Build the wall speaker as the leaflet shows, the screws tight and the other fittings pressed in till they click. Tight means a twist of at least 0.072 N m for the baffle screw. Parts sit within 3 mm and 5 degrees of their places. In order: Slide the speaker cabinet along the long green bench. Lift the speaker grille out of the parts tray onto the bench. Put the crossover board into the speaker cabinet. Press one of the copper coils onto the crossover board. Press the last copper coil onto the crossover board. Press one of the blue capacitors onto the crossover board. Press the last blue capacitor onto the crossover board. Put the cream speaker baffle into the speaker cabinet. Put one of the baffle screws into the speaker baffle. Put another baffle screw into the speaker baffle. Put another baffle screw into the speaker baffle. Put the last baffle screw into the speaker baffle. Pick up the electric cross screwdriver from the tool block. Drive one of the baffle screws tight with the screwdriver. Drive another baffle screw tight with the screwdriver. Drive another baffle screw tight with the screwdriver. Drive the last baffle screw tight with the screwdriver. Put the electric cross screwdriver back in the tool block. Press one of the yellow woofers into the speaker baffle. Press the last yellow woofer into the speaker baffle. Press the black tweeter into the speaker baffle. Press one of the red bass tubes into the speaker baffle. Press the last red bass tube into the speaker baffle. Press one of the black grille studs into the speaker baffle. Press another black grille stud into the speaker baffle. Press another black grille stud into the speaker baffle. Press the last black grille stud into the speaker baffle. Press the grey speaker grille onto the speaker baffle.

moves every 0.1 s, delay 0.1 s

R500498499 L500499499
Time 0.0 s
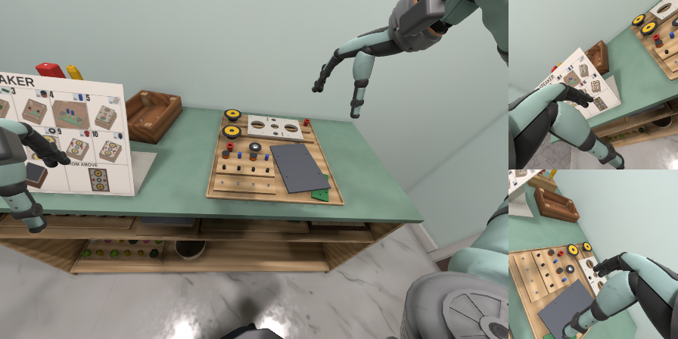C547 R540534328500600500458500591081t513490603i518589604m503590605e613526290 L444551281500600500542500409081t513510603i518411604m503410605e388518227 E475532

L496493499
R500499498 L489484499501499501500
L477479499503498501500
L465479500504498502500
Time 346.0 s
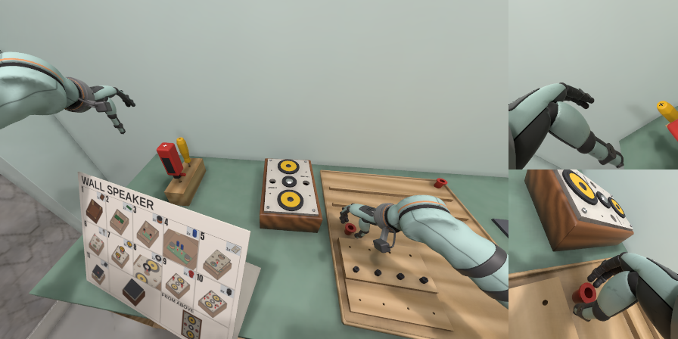C543 R566623319500600500463500593036t513515605i518563605m503563605e619592239 L410553364498593538506538408081t513508604i518414605m503413605e375535261 E509529

Rt500504500i500496500m500495500
Rt500505500i500496500m500495500
Rt500505500i500496500m500495500
Rt500501500i500496500m500497500
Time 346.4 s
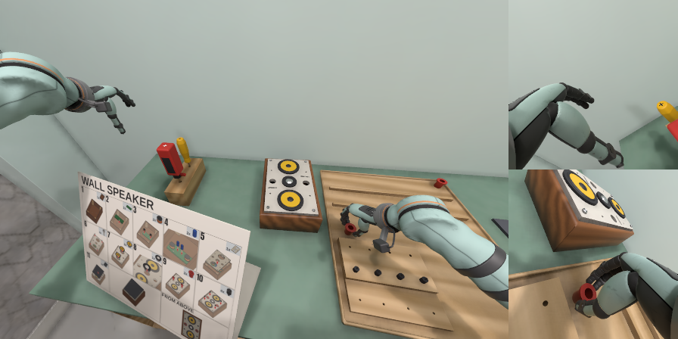C543 R566623319500600500463500593026t513519605i518558605m503557605e619592239 L410553364498593538506538408081t513508604i518414605m503413605e375535261 E509529

Rt500502499i500499500m500499499
Rt500506498i500499499m500498499
Rt500508498i500498499
hold
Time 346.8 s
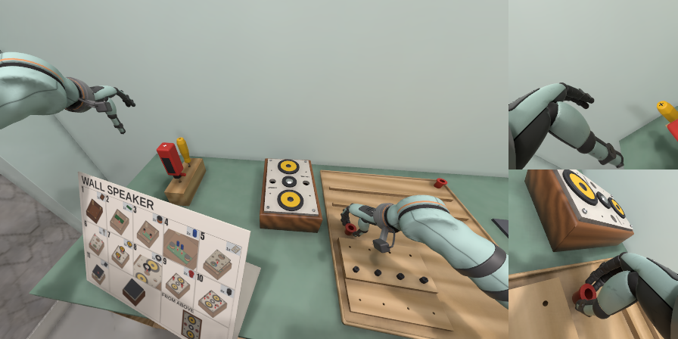C543 R566623319500600500463500593024t513520604i518556605m503556605e619592239 L410553364498593538506538408081t513508604i518414605m503413605e375535261 E509529

Rt500506499m500497499
hold
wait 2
R500486499
R498472501
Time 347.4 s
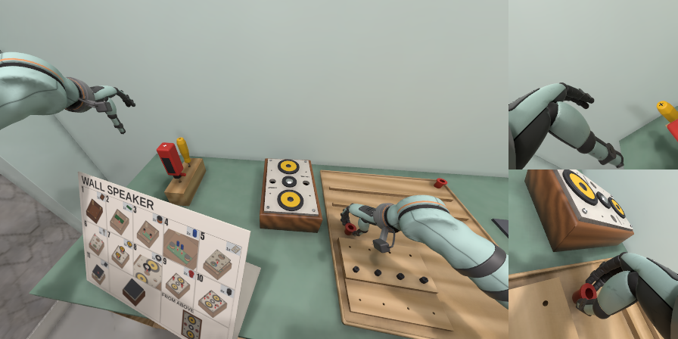C543 R566623319500600500463500593023t513521604i518556605m503557606e619592239 L410553364498593538506538408081t513508604i518414605m503413605e375535261 E509529

R490463506500502500500
R480459513500503500500e490485533
R472462519500504500500e482487541
R466467522500504500500e476487544
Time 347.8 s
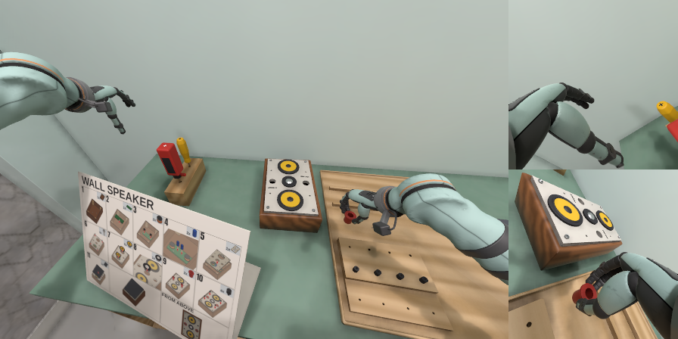C542 R561609322500600500465500594023t513521604i518556605m503557606e618586248 L410553364498593538506538408081t513508604i518414605m503413605e375535262 E509529

R462473525500505500500
R460479527501506500500
R458484527501506500500
R457488528501506501500
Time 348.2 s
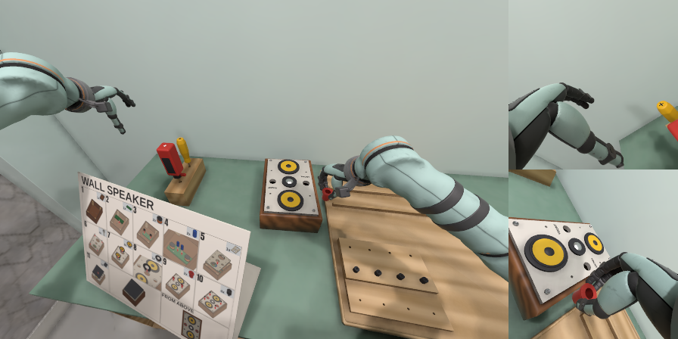C543 R545597333500600500473500596023t513521604i518557605m503557606e605579267 L410554364498593538506538408081t513508604i518414605m503413605e375535261 E509529

R457492529501506501500
R457495528501506500500
R458499528501506500500
R461504526501505501500
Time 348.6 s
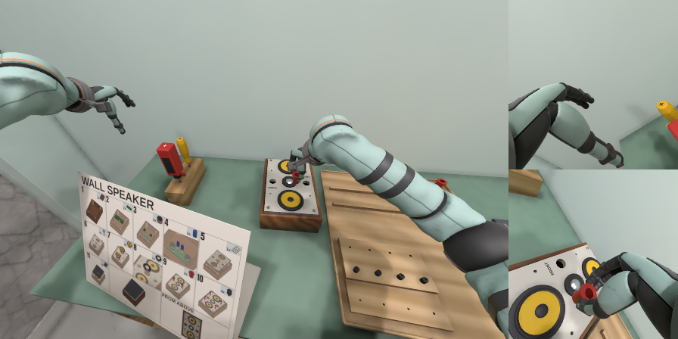C543 R525593346500600499482501598023t513521604i518557605m503557606e586574281 L410554364498593538506538408081t513508604i518414605m503413605e375535261 E509529

R471510519501504501500
R482514512
R493511505501501501500
hold
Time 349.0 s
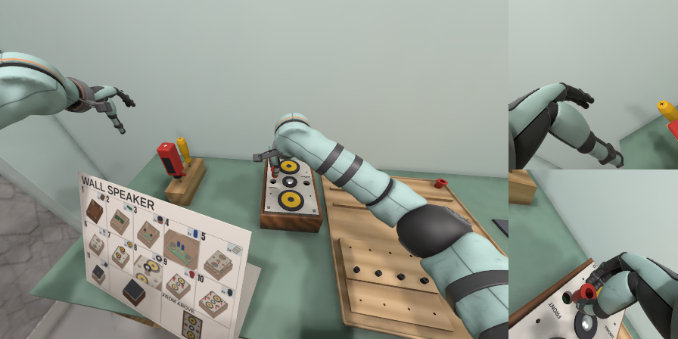C543 R512597355500600499488501599023t513521604i518557605m503557605e571573286 L410554363498593538506538408081t513508604i518414605m503413605e376535261 E509529

hold
hold
R500499499
hold
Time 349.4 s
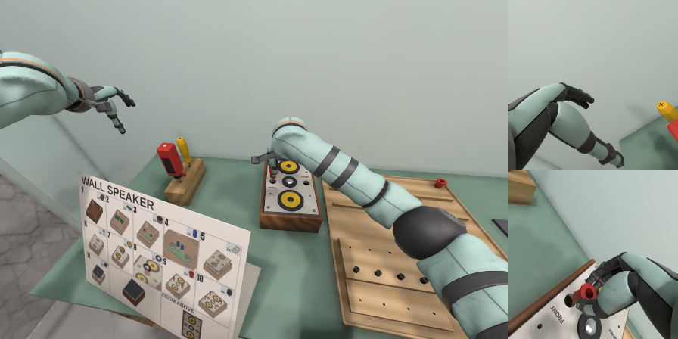C543 R511599356500600500488500599023t513521604i518557605m503557605e570573286 L410554363498593538506538408081t513508604i518414605m503413605e376535261 E509529

R501502498
R501509498500500499500
R501511498
R501509499
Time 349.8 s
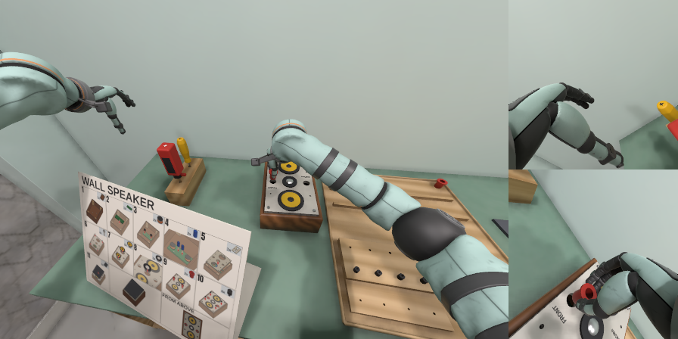C543 R511601356500600500488500599023t513521604i518557605m503557605e570574286 L410554364498593538506538408081t513508604i518414605m503413605e376535261 E509529

R500507499
R501507498
R501508498
R501510499
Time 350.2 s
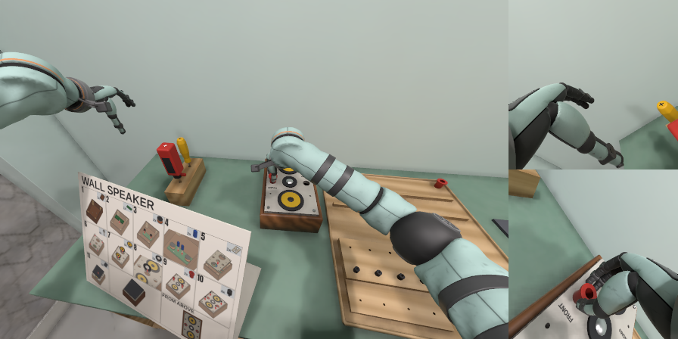C543 R511605356501600500488500599023t513521604i518557605m503557605e570577285 L410554363498593538506538408081t513508604i518414605m503413605e376535261 E509529

R501508499
hold
R500499498
hold
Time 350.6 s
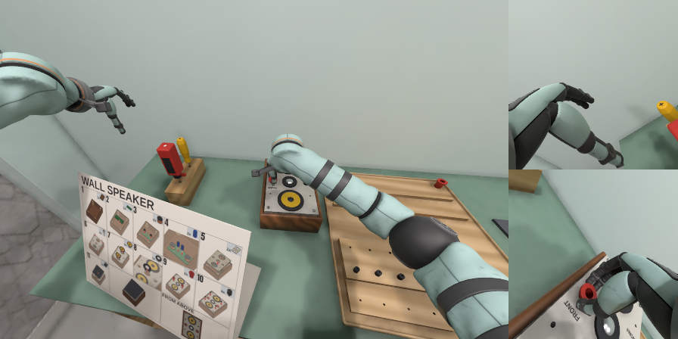C543 R511609356501600500488500599023t513521604i518557605m503557605e570578284 L410554363498593538506538408081t513508604i518414605m503413605e376535261 E509529

hold
hold
hold
R501498498
hold
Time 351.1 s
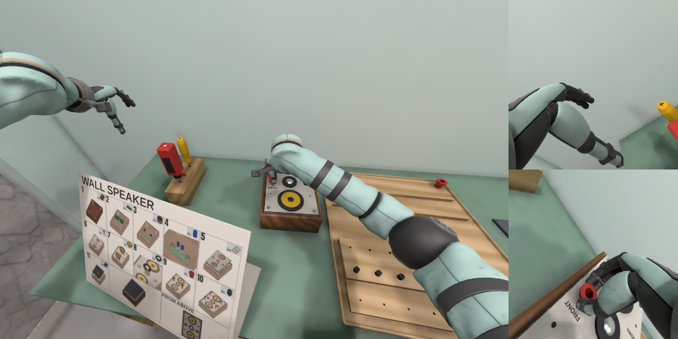C543 R511609356501600500488500599023t513521604i518557605m503557605e570578284 L410554363498593538506538408081t513508604i518414605m503413605e376535261 E509529

hold
Rt500504500
Rt500501500i500499500m500499500
R501498498t500499500i500501500m500501500
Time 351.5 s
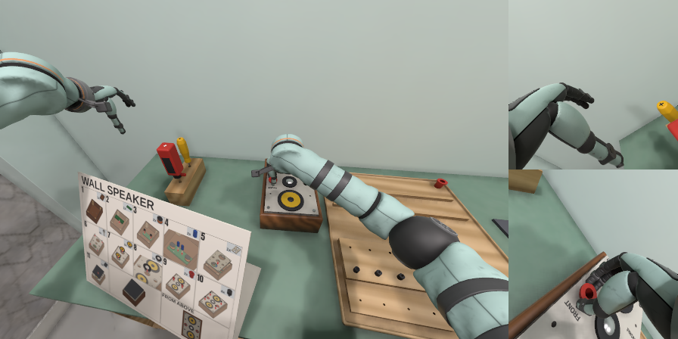C543 R511609356501600500488500599023t513521605i518557605m503557606e570579284 L410554363498593538506538408081t513508604i518414605m503413605e376535261 E509529

Ri500502500
Rt500498500i500502500m500502500
Rt500497500i500502500m500502500
Rt500494500i500505500m500507500
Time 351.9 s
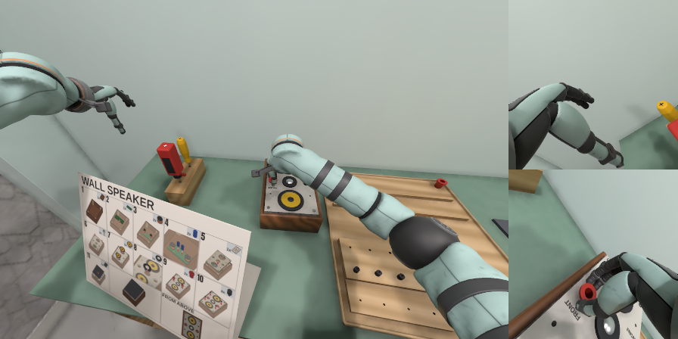C543 R511609356501600500488500599027t513519605i518559605m503559606e570579284 L410554363498593538506538408081t513508604i518414605m503413605e376534261 E509529

Rt500493500i500507500m500508500
hold
R501498499m500502499
hold
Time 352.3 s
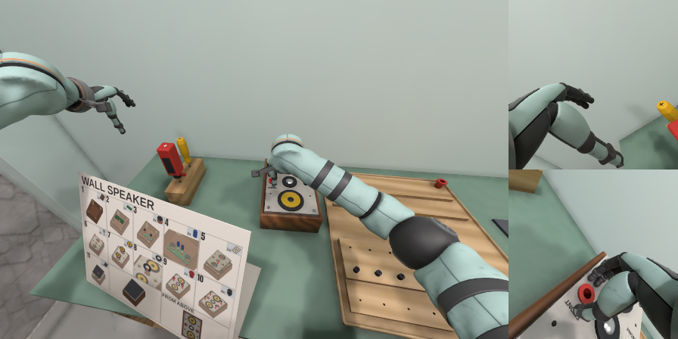C543 R511609356501600500488500599041t513512605i518566605m503567606e570579284 L410554364498593538506538408081t513508604i518414605m503413605e376535261 E509529

Ri500501500
R501497498
R501493496
R502490494498500500500
R503492490495500500500
R502496487494500499500
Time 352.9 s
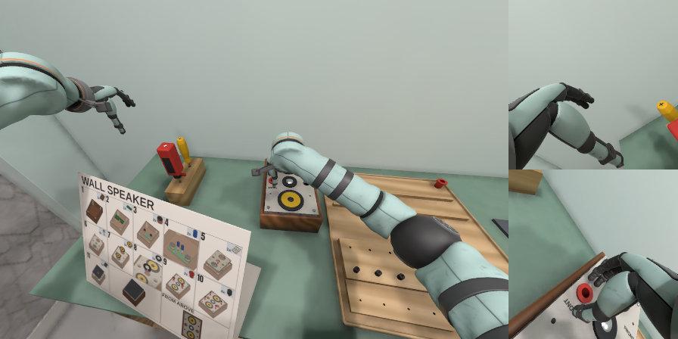C543 R511607355501600499488501599042t513512605i518567605m503566605e570578285 L410554364498593538506538408081t513508604i518414605m503413605e376535261 E509529

R502500488495500499500
R502503491496500500500
R502505494497500500500
R502506497
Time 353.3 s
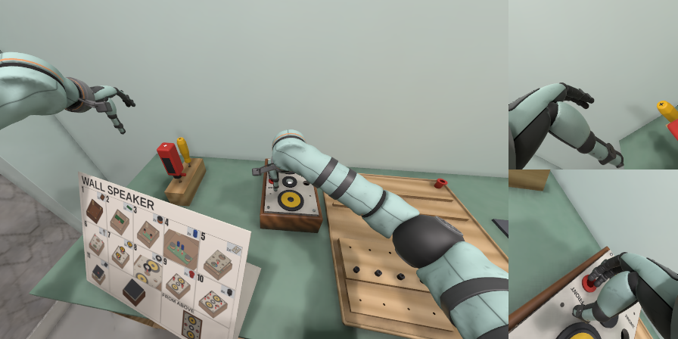C543 R512607350501600491488509599042t513512605i518567605m503566605e571578284 L410554364498593538506538408081t513508604i518414605m503413605e376535261 E509529

R501509498
R501512498m501500501
R501515499i500498501
R501517499
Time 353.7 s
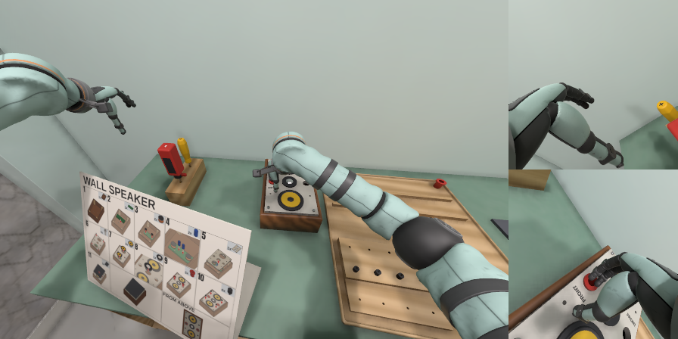C542 R512608351501600492488508599043t513512605i518568605m503566604e571579285 L410554364498593538506538408081t513508604i518414605m503413605e376535262 E509529

R502517498
Rm501502501
R501517498
Rm500502502
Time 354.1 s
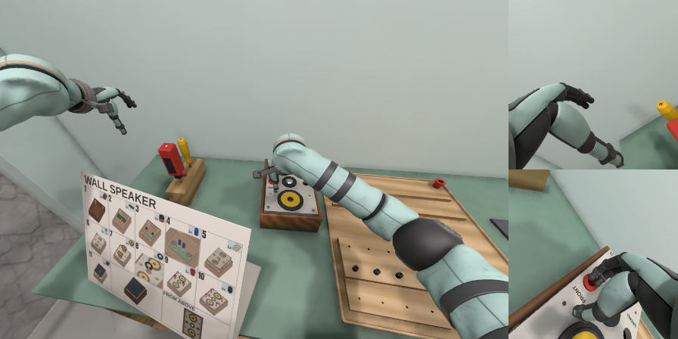C542 R512608351500600494488506599042t513512605i518567605m504565605e572580286 L410554365498593538506538408081t513508604i518414605m503413605e376535263 E509529

R501515498m500503502 L502497501
R501505498i499499502 L507491499
R504493498 L514486496
R514480498497502499500m501503501 L526486491499500500500
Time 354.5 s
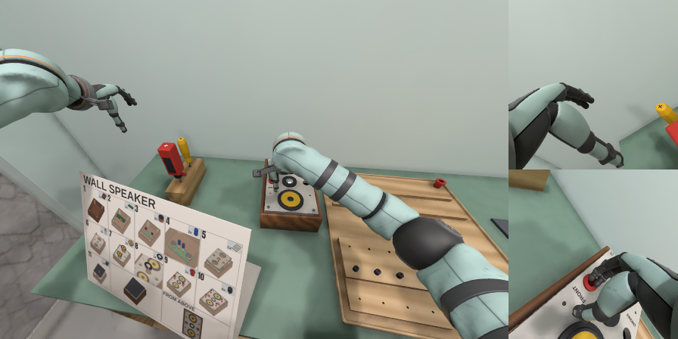C542 R512608350501600492488508599042t513512605i518567606m503566606e571579285 L412552364498593538506538408081t513508604i518414605m503413605e376535263 E509529

R525469497499504499500i500499500m500501500 L537487484499500500500
R538472497500506500500i501500499m500499499 L542490480499500500500
R547482497500508500500 L543496480499500500500
R551490499500508499500 L543502483498500500500
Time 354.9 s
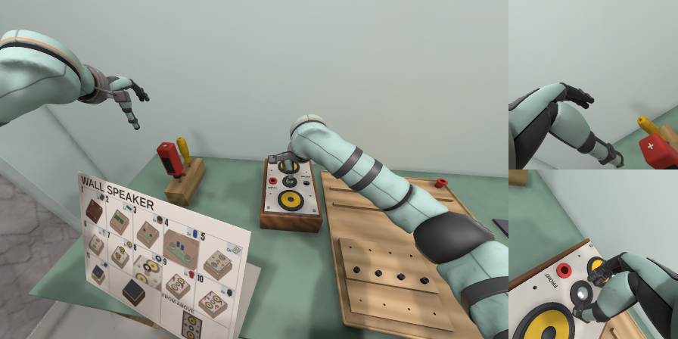C543 R525597350501600491496509600042t513512605i518566606m504567606e579575284 L428548357498593536506536407081t513508604i518414605m503413605e378534267 E509529

R551494500501508499500 L539506486
R551496500501509500500i500501500 L529511490
R551496499501509500500 L518513493
R551497499501509499500 L509508495
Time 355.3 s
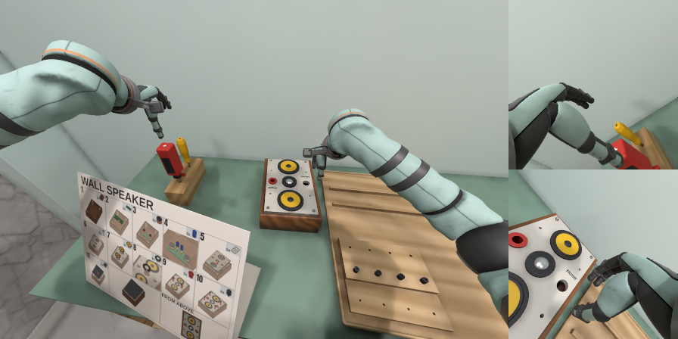C543 R547595350500600493509507599042t513512605i518566606m504567605e592574278 L442552352498594535506535406081t513508604i518414605m503413605e382536274 E509529

R550499499501508499500
R550500499501508499500
R551501499501509500500
R551503499501509500500
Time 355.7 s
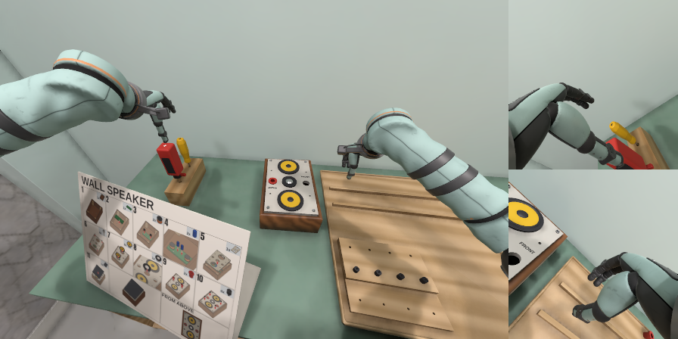C543 R570595350500600494522506597042t513512605i518567606m504567605e604573272 L443553351498594535506535406081t513508604i518414605m503413605e383537275 E509529

R550503499501509499500
R550504499501508499500
R550505499501508499500
R550504500502509499500
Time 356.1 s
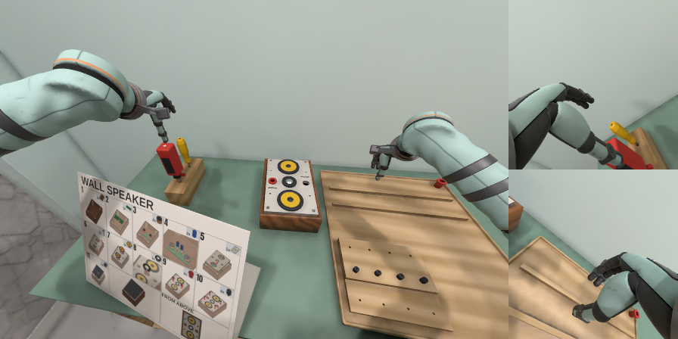C543 R593597351499600496534504594042t513512605i518567606m504567605e611573264 L443553351498594535506535406081t513508604i518414605m503413605e383537275 E509529

R550505500502509499500
R549505499501509500500
R550505499501509500500
R549505499502508499500
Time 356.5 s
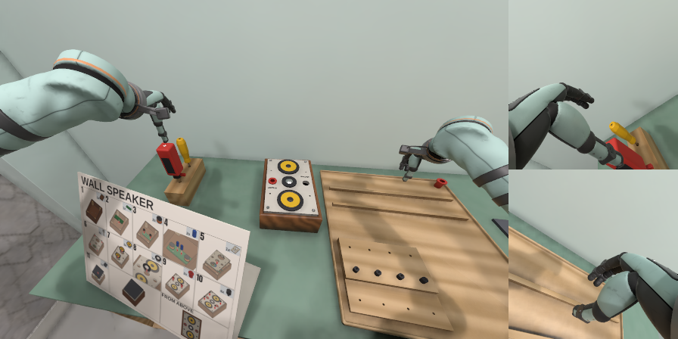C543 R615600351499600497547503588042t513512605i518567606m504567605e616572260 L443553351498594535506535406081t513508604i518414605m503413605e383537275 E509529

R549505499502508499500
R548508499501508499500
R544511499501508499500
R532513499501506499500
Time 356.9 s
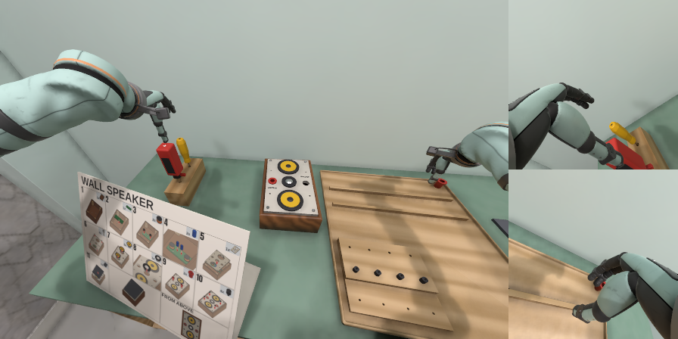C543 R637604352499600499558501582042t513512605i518567606m504567605e617571259 L443553351498594535506535406081t513508604i518414605m503413605e383537275 E509529

R519515499501504499500
R508509499
R501502499
hold
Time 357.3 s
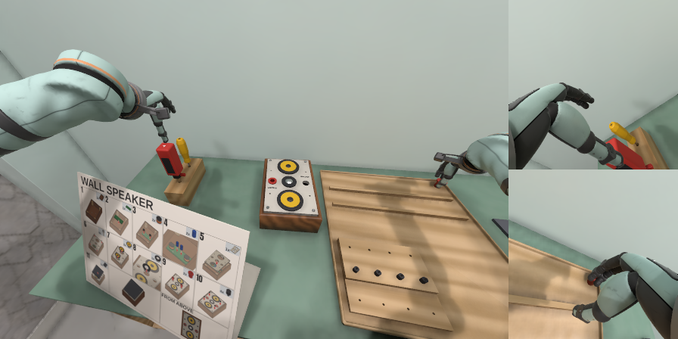C543 R645610352499600500562500579042t513512605i518567606m504567605e615572260 L443553351498594535506535406081t513508604i518414605m503413605e383537275 E509529

hold
hold
hold
R498498499 L499499499
hold
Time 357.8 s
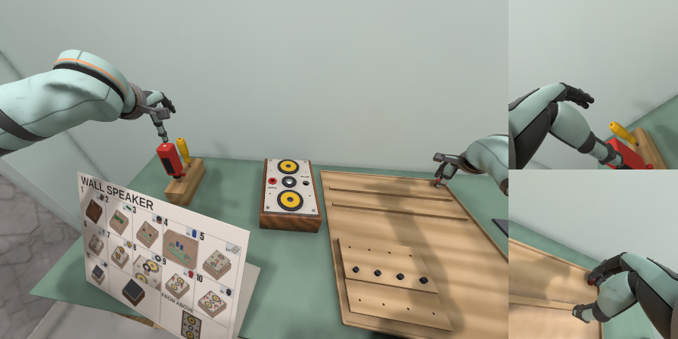C543 R645610352500600500562500579042t513512605i518567606m504567605e615572260 L443553351498594535506535406081t513508604i518414605m503413605e383537275 E509529

R498498499 L499499499
hold
hold
hold
B499497502
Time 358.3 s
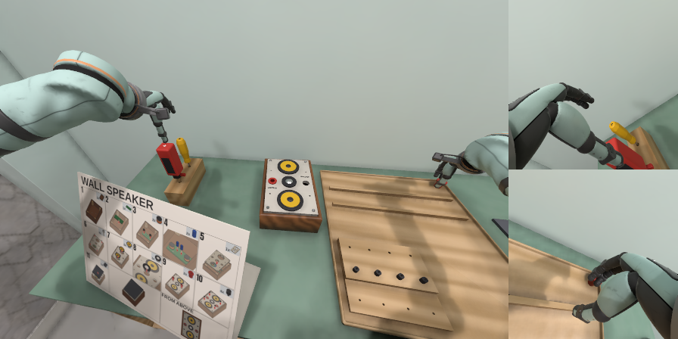C543 R644610352500600500562500579042t513512605i518567606m504567605e615572260 L443554351498594535506535406081t513508604i518414605m503413605e383537275 E509529

B497489506
B494478513
B490466519
B487456524
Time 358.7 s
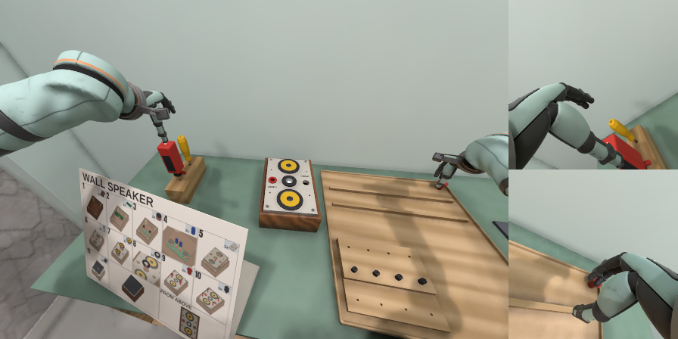C543 R645609352500600500562500579042t513512605i518567606m504567605e617572259 L443554351498594534506534406081t513508604i518414605m503413605e385537274 E509529

B485448529
B484443532
B484440533
B484440533
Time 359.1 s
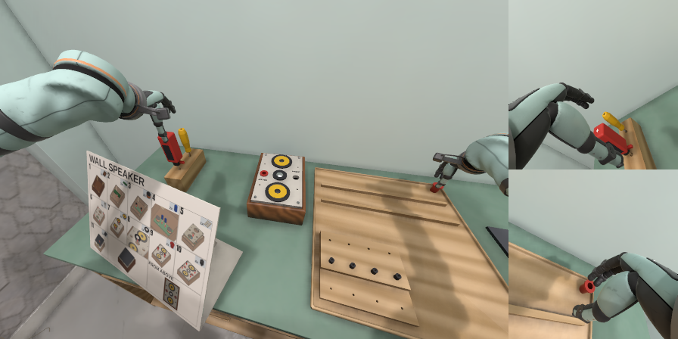C542 R645609352500600500562500579042t513512605i518567606m504567605e616572260 L443553351498594535506535406081t513508604i518414605m503413605e383537275 E509529

B485443532
B486448530
B487454526
B489463521
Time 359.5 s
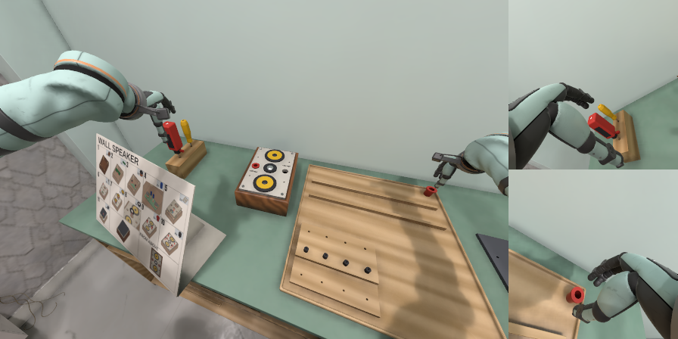C542 R644610352499600500562500579042t513512605i518567606m504567605e614572261 L443553352498594535506535406081t513508604i518414605m503413605e382537276 E509529

B492474515
B496486508
hold
hold
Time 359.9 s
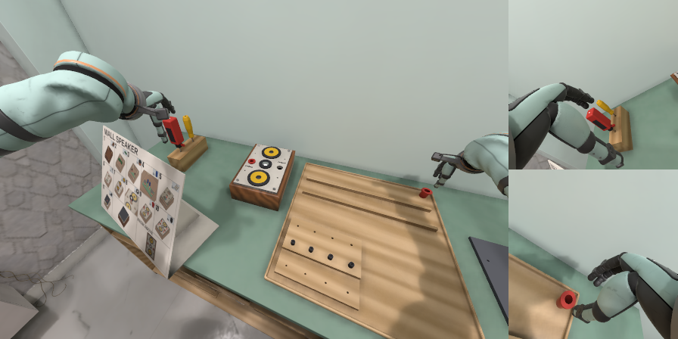C542 R644610353499600500562500579042t513512605i518567606m504567605e614572262 L442553352498594535506535406081t513508604i518414605m503413605e381537276 E509529

hold
hold
hold
hold
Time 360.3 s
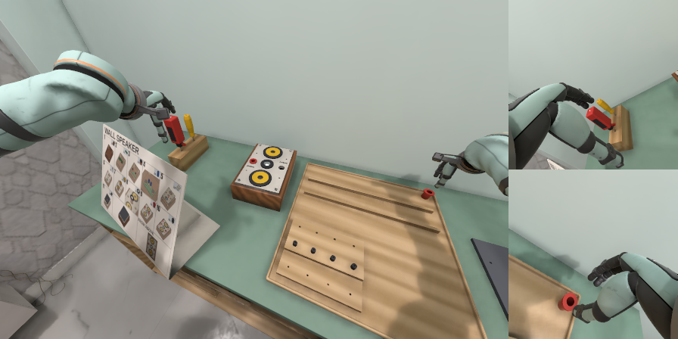C543 R645609352500600500562500579042t513512605i518567606m504567605e616572260 L443554351498594535506535406081t513508604i518414605m503413605e383537275 E509529

hold
hold
hold
hold
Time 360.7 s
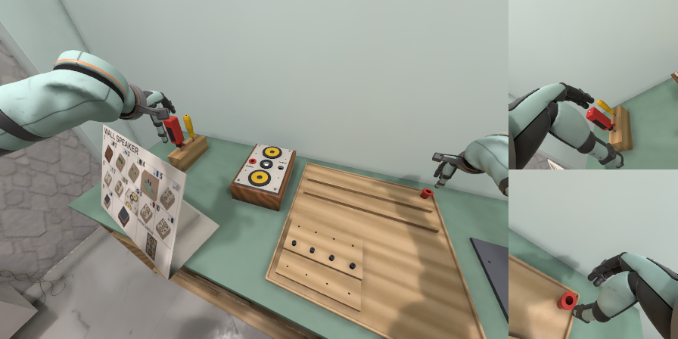C543 R644610352500600500562500579042t513512605i518567606m504567605e615572260 L443554351498594535506535406081t513508604i518414605m503413605e383537275 E509529

R499505498
R499513498
R499515499
R499513499
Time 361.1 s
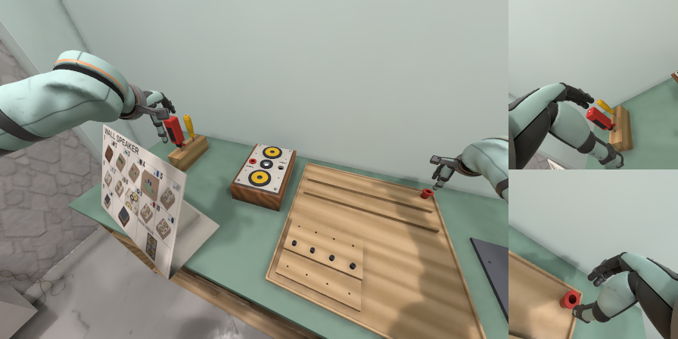C543 R644613352500600500562500579042t513512605i518567606m504567605e615573260 L443554351498594535506535406081t513508604i518414605m503413605e383537275 E509529

R499508498
hold
hold
hold
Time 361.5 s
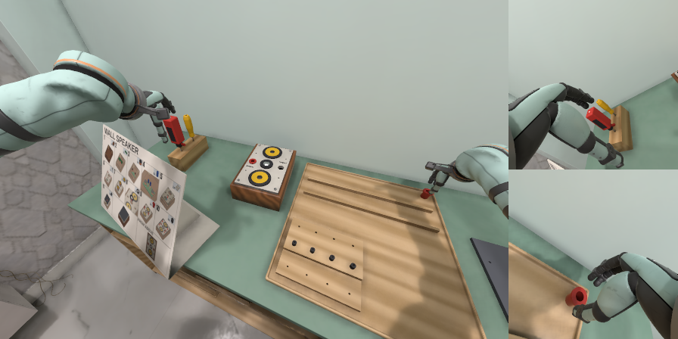C543 R644617352500600500562500579042t513512605i518567606m504567605e614575260 L443554351498594535506535406081t513508604i518414605m503413605e383537275 E509529

hold
hold
hold
R500498498
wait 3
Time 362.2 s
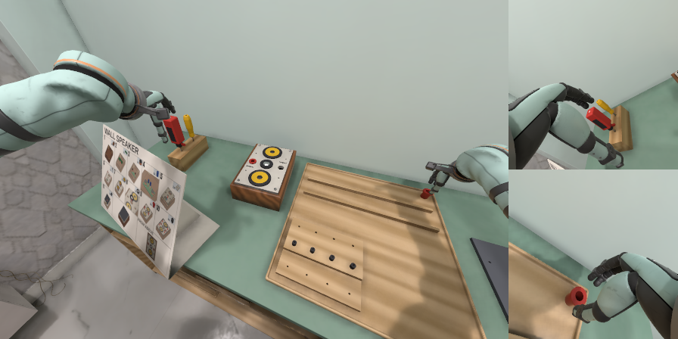C543 R644617352500600500562500579042t513512605i518567606m504567605e615575260 L443554351498594535506535406081t513508604i518414605m503413605e383537275 E509529

R499505499
R500511500500499499500
R500511499
R500509499
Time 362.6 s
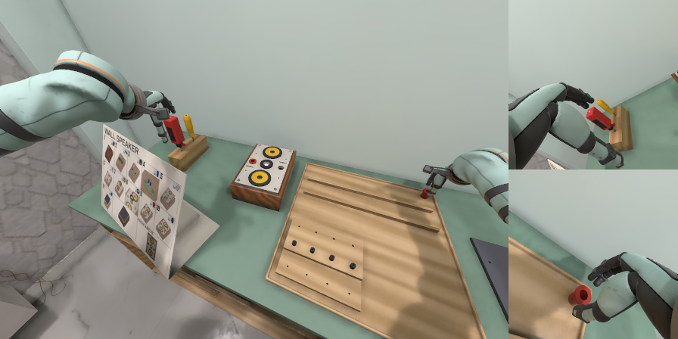C543 R644621352500600500561500579042t513512605i518567606m504567605e614576260 L443554351498594535506535406081t513508604i518414605m503413605e383537275 E509529

R499505499
hold
R499498498
hold
Rt500503500i500497500m500497500
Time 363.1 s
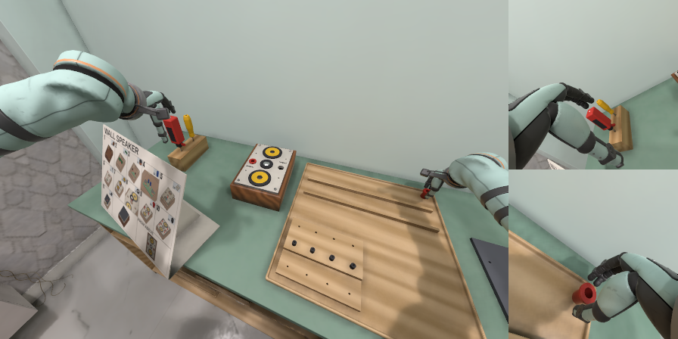C543 R644623352501600500561500579042t513512605i518567606m504567605e613577261 L443554351498594535506535406081t513508604i518414605m503413605e383537275 E509529

Rt500505500i500495500m500495500
Rt500505500i500495500m500495500
Rt500505500i500494500m500495500
R500498498t500504500i500494500m500495500
Rt500504500i500494500m500495500
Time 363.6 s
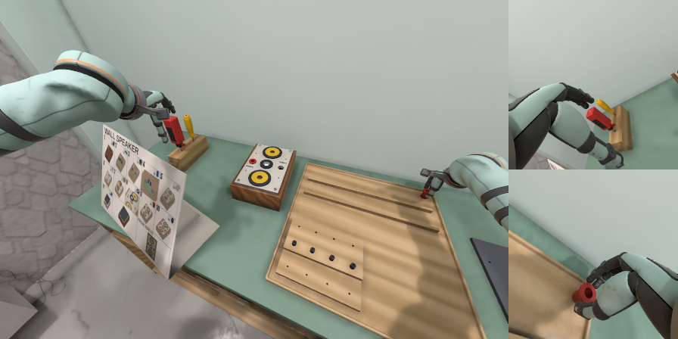C543 R644623352501600500561500579032t513517605i518561606m504561605e613577260 L443554351498594535506535406081t513508604i518414605m503413605e383537275 E509529

Rt500504500i500494500m500495500
Rt500500499i500498500m500495500
Rt500501500i500497500m500499500
Rt500507499i500495499m500499499
